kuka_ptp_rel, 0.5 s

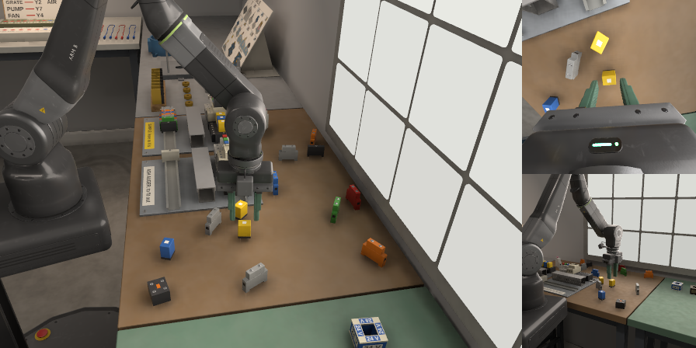R joints 26 40 97 0 44 89, 437 -253 917, 0 0 -100, 91 -41 0, 40. Torso joints 493. Base. Camera 135 -936 1494, 37 76 -54, 90 -43 3

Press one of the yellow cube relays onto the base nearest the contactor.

PTP_REL {A1 -0.10, A2 3.48, A3 0.59, A4 0.00, A5 -4.08, A6 0.11}
